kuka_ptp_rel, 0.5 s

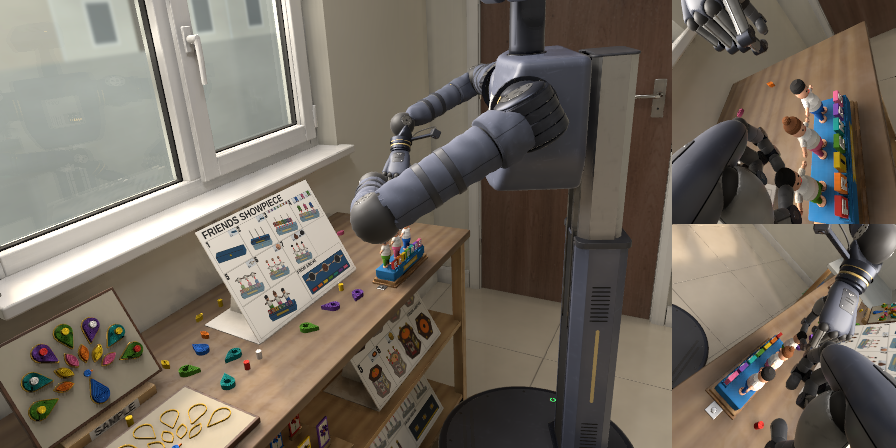R joints 52 84 -75 123 106 -49 -58, 349 -266 919, 0 0 -100, 12 99 0, 20, tips 17 23 107, 17 71 108, 6 43 74, -10 40 66, -21 39 59. L joints 62 21 -92 104 59 -46 4, 397 -93 857, 2 -3 -100, -13 99 -3, 7, tips 17 -32 106, 18 -62 108, 6 -45 62, -10 -43 56, -22 -42 51. Torso joints 734. Base. Camera 210 1237 1443, 21 -91 -36, -98 -19 -10

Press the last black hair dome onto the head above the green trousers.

R: PTP_REL {A1 -0.01, A2 0.05, A3 0.00, A4 0.12, A5 -0.08, A6 0.04, A7 0.09}
R: GRIP(19.6)
L: PTP_REL {A1 -0.02, A2 0.06, A3 0.00, A4 0.12, A5 -0.10, A6 -0.01, A7 0.07}
L: GRIP(18.5)
L: SET_thumb({thumb_x -1.0, thumb_y 11.6, thumb_z 1.0})
L: SET_index({index_x -1.1, index_y -13.5, index_z 1.0})
L: SET_middle({middle_x 0.0, middle_y 1.0, middle_z 5.1})
L: SET_ring({ring_x 0.2, ring_y 2.3, ring_z 4.1})
L: SET_little({little_x 0.6, little_y 1.0, little_z 4.1})
